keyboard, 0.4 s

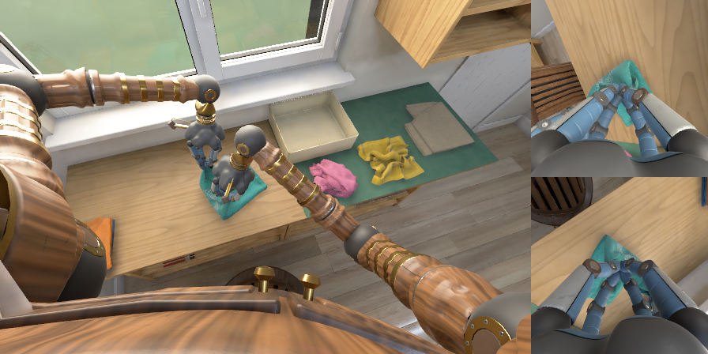R -142 759 344, -37 93 -9, -51 -12 85, 1, tips 0 -10 178, 11 2 179, -1 10 178, -13 3 176. L -225 759 462, -18 92 -34, -69 12 71, 0, tips 0 7 181, 9 -3 183, -3 -6 177, -15 0 176. Base. Camera 1768, 0 88 47, 100 0 0

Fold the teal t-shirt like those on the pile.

R> d39 f11 w30 k6 e8 j2 x1 L> d39 f12 w30 q8 j6
